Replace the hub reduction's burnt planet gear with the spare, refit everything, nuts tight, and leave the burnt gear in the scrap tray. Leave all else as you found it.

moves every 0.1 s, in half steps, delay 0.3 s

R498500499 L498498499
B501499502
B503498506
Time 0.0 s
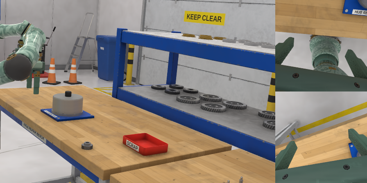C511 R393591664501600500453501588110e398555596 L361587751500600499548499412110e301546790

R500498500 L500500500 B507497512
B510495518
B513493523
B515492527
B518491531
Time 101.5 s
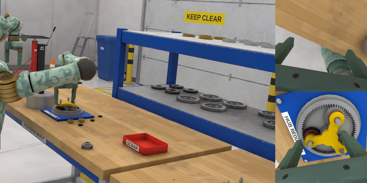C511 R416620736500600500581500559075e447564672 L328587818500600500577500436110e261555797

R500486498500500500490
R500464498
R500442500
R500428498
R514434485
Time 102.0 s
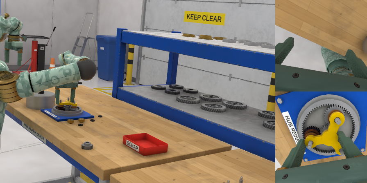C511 R416616736500600500581501559068e447562671 L328587818500600500577500436110e261555797

R538452466
R560478448
R573500438
R576516434
R576524434
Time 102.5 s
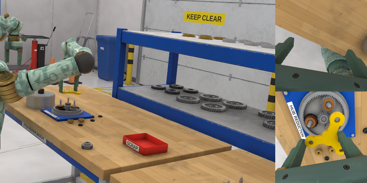C511 R424603730500600500581500559068e446556662 L328587818500600500577500436110e261555797

R575530436
R575536436
R573542438
R571548439
R564554445
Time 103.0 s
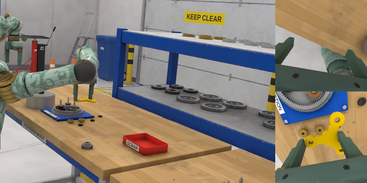C511 R446612710499600500581501559068e449563641 L328587818500600500577500436110e261555797

R553556454
R536556468e495522473
R518552482
R507544493
R500532498
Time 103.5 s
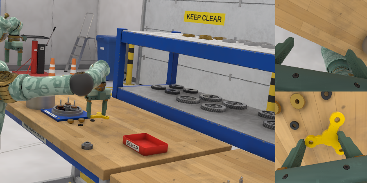C511 R460626699499600500581501559068e449572628 L328587818500600500577500436110e261555797

R498516500500500498500
R498504500
hold
hold
R500504498500500500511
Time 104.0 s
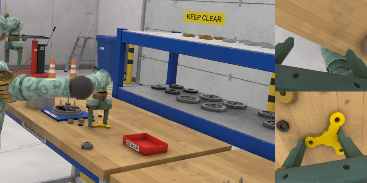C511 R461633698500600500581500559068e449575627 L327587818500600500577500436110e261554797

hold
hold
hold
R498494500
R498478502500508500500
R493460505500518500500
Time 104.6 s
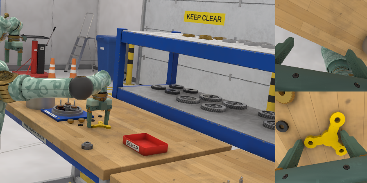C511 R461633698499600500581501559079e449575627 L328587818500600500577500436110e261555797

R472448519500534500500
R450444533500550500500
R437446545500556500500
R428450550500558500500
R424454554500558500500e502466557
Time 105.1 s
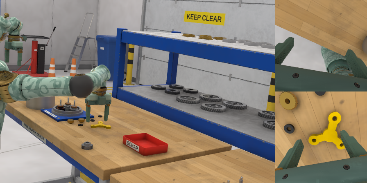C511 R455623702500600500593500537079e449571631 L328587818500600500577500436110e261554797

R422458554500558500461
R420460554500558500500
R420466554500558502500
R419472556502558502500
R419478558502558500500
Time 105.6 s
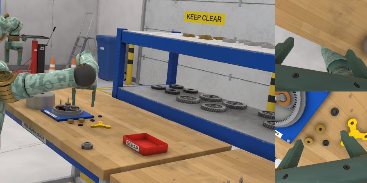C511 R435611717501600499598499482043e450563647 L328587818500600500577500436110e261555797

R424490552500558500500
R433504545500558502500
R457528529502552502500
R478548516502544500500
R491556505500526500500
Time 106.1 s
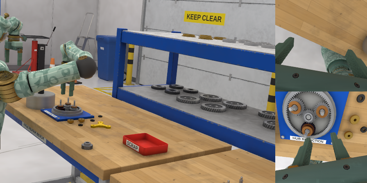C511 R416606730500600499578499437040e447560668 L327587818500600500577500436110e261555797

R498550500
R500538498
R500526498
R500514498
hold
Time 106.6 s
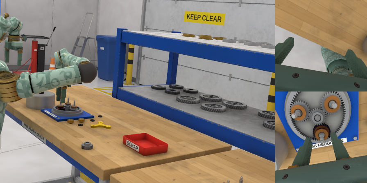C511 R411619733500600500559500419040e448568672 L328587818500600500577500436110e261555797

hold
hold
hold
R500498500500500500460
hold
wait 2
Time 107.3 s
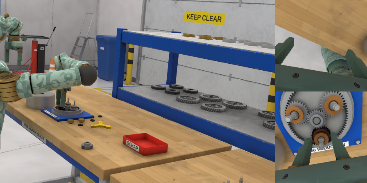C511 R411621733500600500559500419040e449569672 L328587818500600500577500436110e261555797

R498494500
R498474500
R498448500
R500430498
R506424497
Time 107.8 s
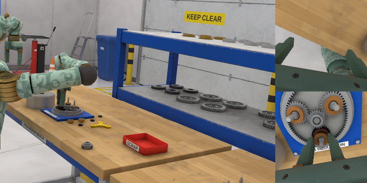C511 R412619734500600500559500419028e448568672 L328587818500600500577500436110e261555797

R533444496
R565470493
R589500492
R604522491
R604536491
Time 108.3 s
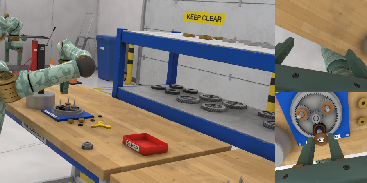C511 R421604733499600500559500419028e447560667 L327587818500600500577500436110e261555797

R600544489
R600552489
R596556490
R583560493
R571562494
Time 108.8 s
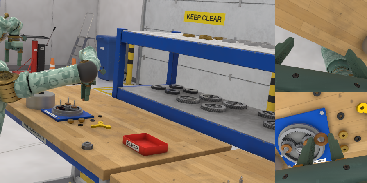C511 R446614730499600499559500419028e450566659 L328587818500600500577500436110e261555797

R551558494
R533554496
R516542498
R504528498
R500514500
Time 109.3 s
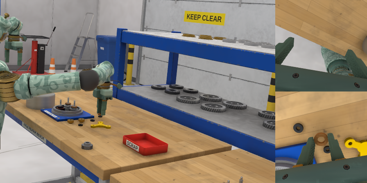C511 R464631729499600500559500419028e452574658 L328587818500600500577500436110e261555797

R498504500
hold
hold
R498504498500500500512
hold
hold
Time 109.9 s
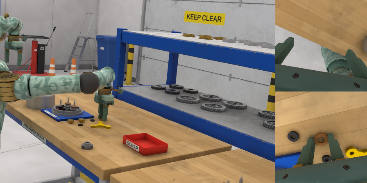C511 R464633729500600500559500419028e452575658 L328587818500600500577500436110e261555797

hold
R496486502
R492464501
R474440501
R451424503
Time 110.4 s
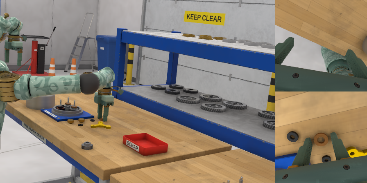C511 R464633729500600500559500419040e452575658 L328587818500600500577500436110e261555797

R433420505
R421426507
R411436508
R405444508e490466517
R399452507e485466523
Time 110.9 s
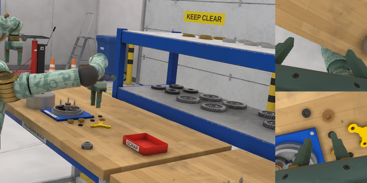C511 R448612730500600500559500419040e450566658 L328587818500600500577500436110e261555797

R397462507
R396480509
R400502509
R421532505
R453562503
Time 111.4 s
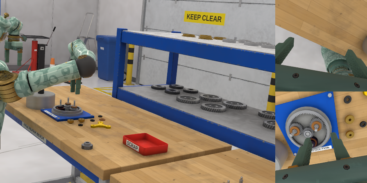C511 R420603733501600500559499419040e447558666 L328587818500600500577500436110e261554797

R482574502
R494568499
R498552498
R500536498
R500522498
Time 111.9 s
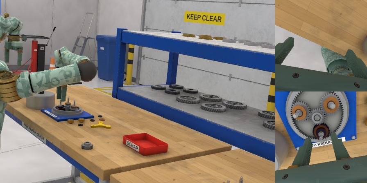C511 R412618733500600500559500419040e448567672 L328587818500600500577500436110e261554797

R500508500
hold
hold
R498498498500500500460
hold
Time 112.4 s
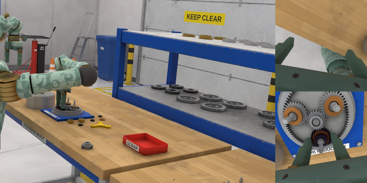C511 R412623733500600500559500419040e449570672 L328587818500600500577500436110e261554797

R500500500
hold
R500496500
R500476500
R498448500
R498420500
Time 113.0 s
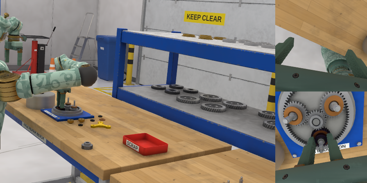C511 R412623733500600500559500419025e449570672 L328587818500600500577500436110e261554797

R500402498
R509396491
R518400480
R536416462
R554432448
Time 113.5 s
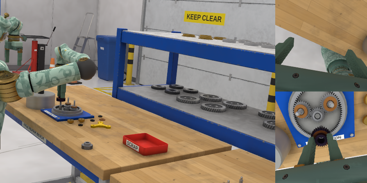C511 R412602733500600500559500419025e446558670 L328587818500600500577500436110e261554797

R567454435
R576474430500500500500
R578488426
R578498426
R578506426
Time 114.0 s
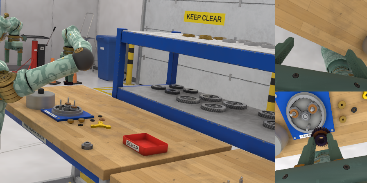C511 R428586718499600500559501419025e446552651 L328587818500600500577500436110e261555797

R577512426
R579516424
R579518424
R576522428
R576524428
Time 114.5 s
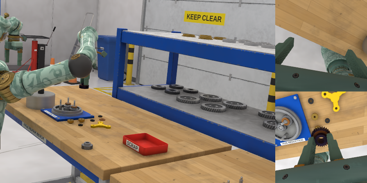C511 R449588698499600501559501419025e445558630 L328587818500600500577500436110e261555797

R574528428
R574530428e496544463
R574530428
R576532428498502498500
R574532430
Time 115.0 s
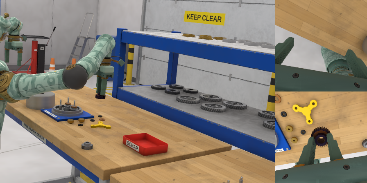C511 R469594679499600501559501420025e443568617 L328587818500600500577500436110e261555797

R572536427
R574538428
R572538429
R572538429
R572538431
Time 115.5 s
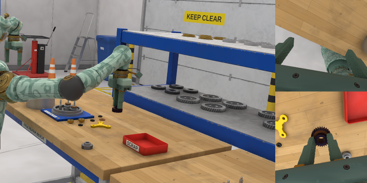C511 R489604660499600501559502419025e442575612 L328587818500600500577500436110e261555797

R570540433
R563540436
R550532451
R536522466
R518512482
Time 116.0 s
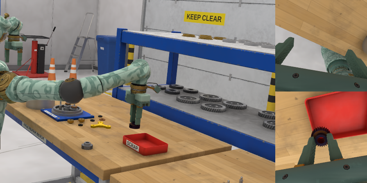C511 R508615642499600501559502419025e444575615 L328587818500600500577500436110e261555797

hold
hold
hold
R500514498
R500532498
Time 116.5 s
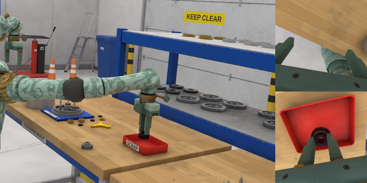C511 R513618637500600500559501419025e445575617 L328587818500600500577500436110e261555797

R500538500
R498536500
R498528500
R498520500
hold
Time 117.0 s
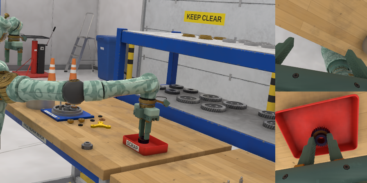C511 R513625637499600500559501419025e445578616 L328587818500600500577500436110e261555797

hold
R500502498
hold
R500502498500500500515
hold
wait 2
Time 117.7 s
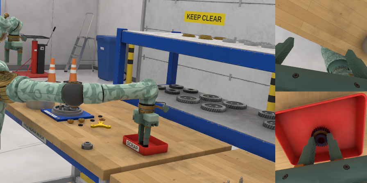C511 R513629637500600500559501419025e445579616 L327587818500600500577500436110e261555797

hold
hold
R498494500
R498474500
R496452500
R480442496
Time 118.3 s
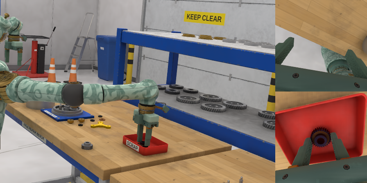C511 R513629637499600500559501419040e445579615 L328587818500600500577500436110e261555797

R457446489
R428468482
R402492475
R394508472e446566426
R392514472e435542429 Le498496498
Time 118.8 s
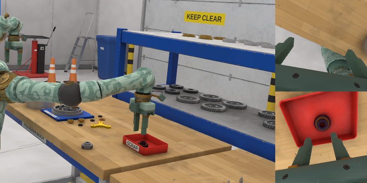C511 R504616635500600500559500419040e440582607 L328587818500600500577500436110e261555797

R392518472500500504500e431526432
R394522472e426520438
R398524473e420512441 Le500506502
R402524473e419506449
R422518481e434502463
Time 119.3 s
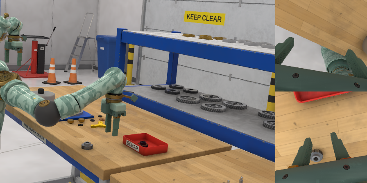C511 R475620628501600500559500419040e422594588 L328587818500600500577500436110e261554797

R445512486e450500474
R471508491e473500487
R490504497e490498495
hold
hold
